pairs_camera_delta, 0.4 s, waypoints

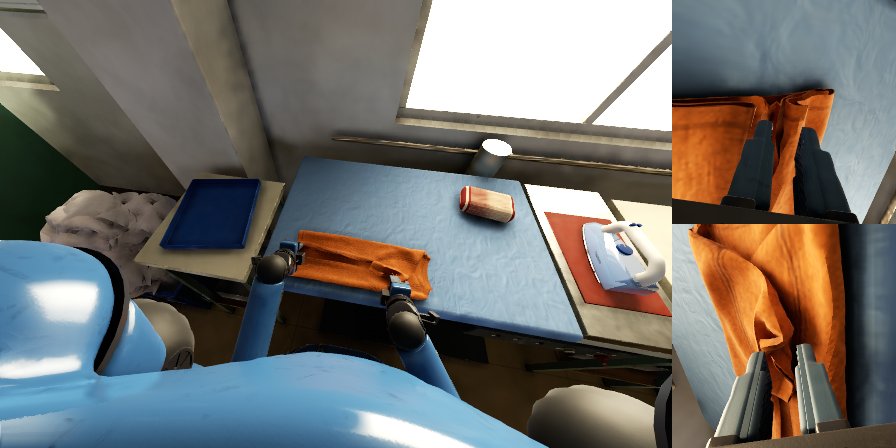R 179 187 701, 12 -19 97, -11 97 20, 22. L -132 88 776, 12 -11 99, 13 -98 -13, 20. Base. Head 10 55. Camera 1552, 0 -57 -82

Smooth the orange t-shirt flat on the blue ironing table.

R: position x=+1 y=-6 z=-39 rotation rx=+5.6 ry=+0.6 rz=-0.4 | L: position x=-8 y=-5 z=-48 | base forward=+0 left=+0 turn_left=+0.0
